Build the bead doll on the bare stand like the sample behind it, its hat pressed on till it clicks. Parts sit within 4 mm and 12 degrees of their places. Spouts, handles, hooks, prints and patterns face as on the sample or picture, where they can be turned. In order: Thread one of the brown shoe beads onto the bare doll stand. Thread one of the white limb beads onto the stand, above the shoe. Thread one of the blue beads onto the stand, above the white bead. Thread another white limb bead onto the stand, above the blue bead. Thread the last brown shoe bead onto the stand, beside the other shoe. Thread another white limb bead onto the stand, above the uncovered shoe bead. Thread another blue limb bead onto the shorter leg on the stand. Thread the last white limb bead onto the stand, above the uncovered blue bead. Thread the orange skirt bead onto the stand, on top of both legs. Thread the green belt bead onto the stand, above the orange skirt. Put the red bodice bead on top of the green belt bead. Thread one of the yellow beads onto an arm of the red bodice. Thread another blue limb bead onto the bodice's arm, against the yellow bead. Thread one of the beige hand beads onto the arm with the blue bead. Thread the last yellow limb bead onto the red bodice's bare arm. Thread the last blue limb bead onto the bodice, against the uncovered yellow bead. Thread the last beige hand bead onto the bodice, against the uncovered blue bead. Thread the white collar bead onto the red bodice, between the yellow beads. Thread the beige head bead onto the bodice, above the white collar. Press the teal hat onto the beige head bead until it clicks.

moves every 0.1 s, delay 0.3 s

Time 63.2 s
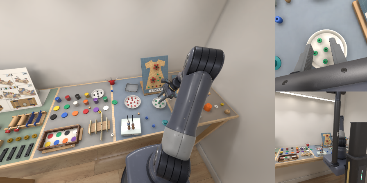C548 R545661377447585492486501599036e555551325

R529512511
R516512507
R507511503
R502507500
hold
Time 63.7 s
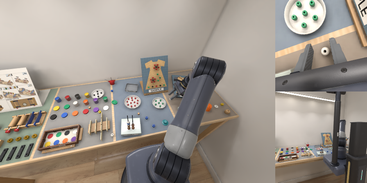C548 R565667385447584491485501599036e566563331

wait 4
R499499499
hold
hold
hold
R500504499
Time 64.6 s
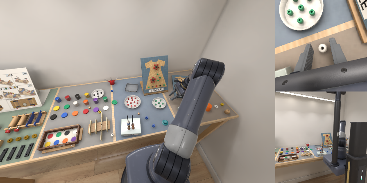C548 R565669386447585491485501599036e567564332

R501509499500500500496
R501512499
R500510499
R500506499
hold
hold
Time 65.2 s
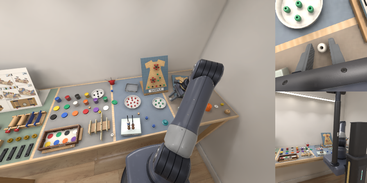C548 R565673385447585491485501599032e568567334

R499499500501500499479
hold
R500499499500500500500
hold
hold
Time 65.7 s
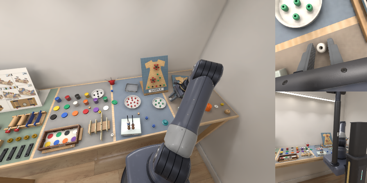C548 R565674386448585492485500599020e568567334

hold
R499494499
R498487498
R492483493
R485480487
R475476480
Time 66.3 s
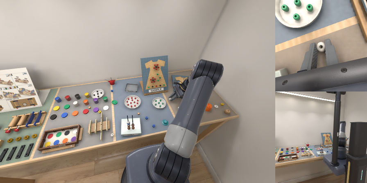C548 R565672385448585492485501599018e567565333

R467475474500501501500
R461474470
R458473467500501500500
R457474466500501500500
R457475466499501501500
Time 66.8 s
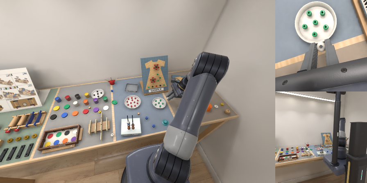C548 R553660375447585492486500599018e557549322

R457476466499501501500
R457477466500501501500
R456477465500501501500
R456477465
R457478466500501501500
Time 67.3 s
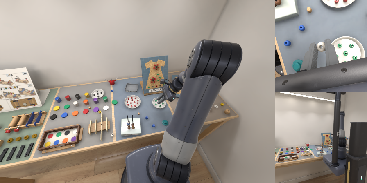C548 R530647357447585493488500599018e543534301

R457478467
R458480467499501501500
R461483470499501501500
R468488476500501501500
R475493481
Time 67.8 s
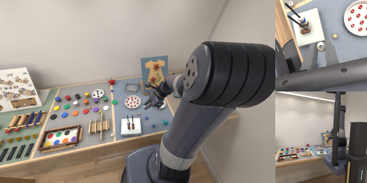C548 R506634337447585495490500599018e533527275

R484500488
R491504493
R496504497
hold
hold
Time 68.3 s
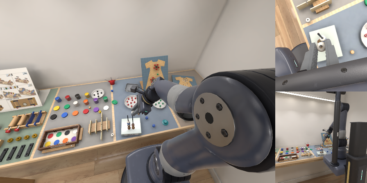C548 R492631326446584495491500600018e533527265

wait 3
R501500501
hold
R501500501
hold
hold
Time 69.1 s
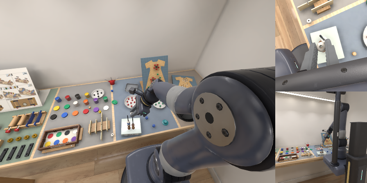C548 R491632326446584495491500600018e533527265

R501501500
R501503500
R501506500
R501508500
R501512500
R500517500
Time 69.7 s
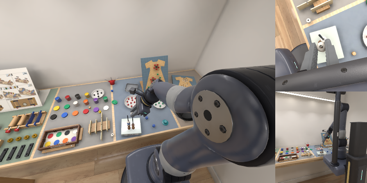C548 R492633326446584495491500600018e533527267

R500525500
R501533500
R501537500
R500537500
R500533501
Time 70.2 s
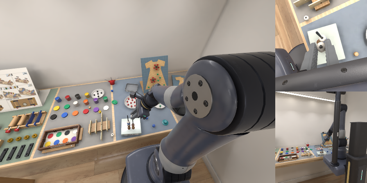C548 R492643326446584495491500600018e531527279

R501528500500500500500
R501521500
R500514500500500500510
R500507500500500500507
hold
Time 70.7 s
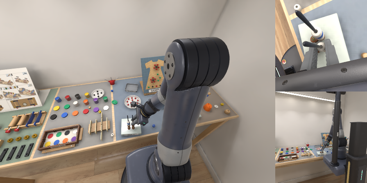C548 R492661326446584495491501600018e528533300

hold
hold
hold
R502493500
R505486500
R508478500
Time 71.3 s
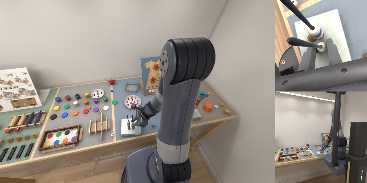C548 R491664326446584495491500600025e528534303

R510471503500500500511
R512470517
R512476534
R510488550500499500500
R506500559
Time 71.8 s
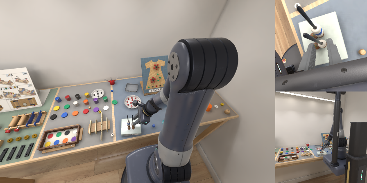C548 R495653328446584495491500600032e531529289

R503506564500499500500
R499508563500499500500
R492509562500499500500
R484509560
R473509555501499500500
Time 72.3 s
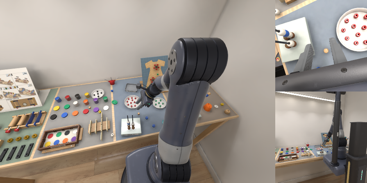C548 R498650357446584494489501599036e532537309

R464509549501499499500
R454509543501499500500
R448509536501499500500
R444509529
R441508524501499500500
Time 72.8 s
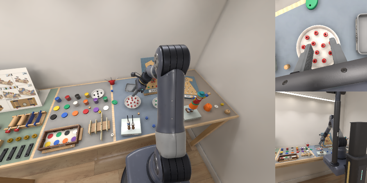C548 R484656387447585492487501599036e523552329

R441509522
R447510519
R456512515
R468512510
R480513506
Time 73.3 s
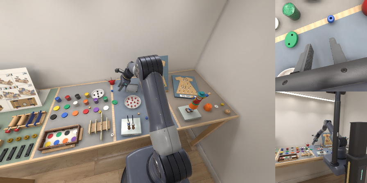C548 R453661402448585491485501599036e507569339

R490511503
R497506501
R500501499
hold
R501499499500499500500
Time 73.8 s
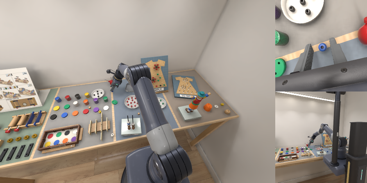C548 R440668406448585491485501599036e501578342

hold
hold
hold
hold
R501498499
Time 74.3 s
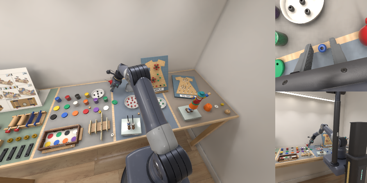C548 R440669405448585491484501599036e501578342

hold
hold
R501499499
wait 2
R501504498
R501510498500500501496
R501513498
R501512499
R501507499
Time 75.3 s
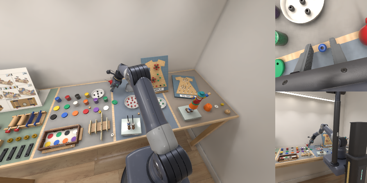C548 R441670405448585491484501599036e501578342

hold
hold
R501498499500500500478
hold
hold
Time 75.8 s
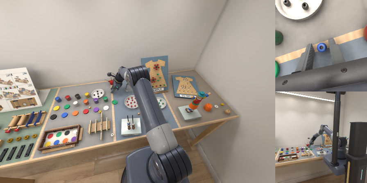C548 R441674405447585491484501599032e501580343

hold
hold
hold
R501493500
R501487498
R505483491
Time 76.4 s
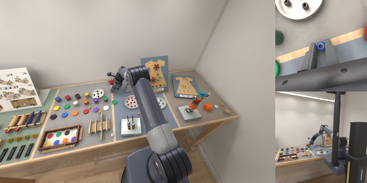C548 R441674405448585491484501599018e501580343

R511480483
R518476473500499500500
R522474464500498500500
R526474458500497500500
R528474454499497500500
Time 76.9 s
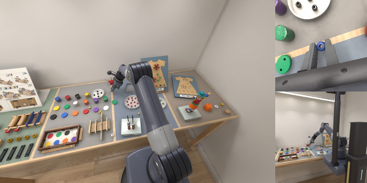C548 R445665398447585491484501599018e504568337

R529474452499497500500
R529475452499497500500
R529476452499497501500
R529476452499497501500
R530476452499497500500
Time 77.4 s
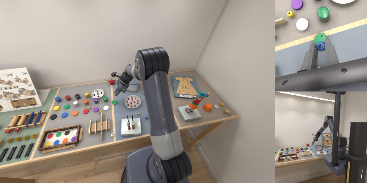C548 R460651374447584489479500598018e514546320

R530477451499497500500
R530478451499497500500
R530479451500496500500
R529480453499497501500
R526483457499498501500
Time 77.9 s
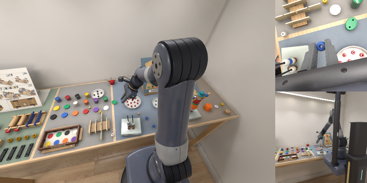C548 R477638349447584486475501597018e525532296

R521489465499498500500
R517494472
R512500482
R507504490500499500500
R503504496
